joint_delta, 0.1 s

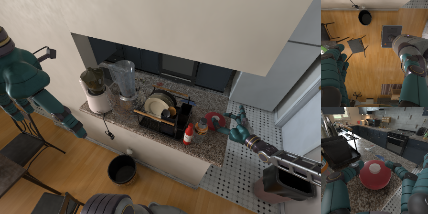R joints 49 61 38 107 -93 -26 95, 816 -82 101, 62 74 -24, 77 -64 0, 75, tips 0 -53 232, 37 164 207, 0 50 235, -37 164 207. L joints 17 -36 -6 110 -22 98 64, 178 482 552, 0 0 -100, 0 -100 0, 202, tips 0 120 232, 37 -117 234, 0 -117 234, -37 -117 234. Torso joints 394. Camera 45 32 950, 61 27 -75, 41 -91 0

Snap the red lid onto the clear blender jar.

R489527501481510509482501t500500500i500500500m500501500r500500500
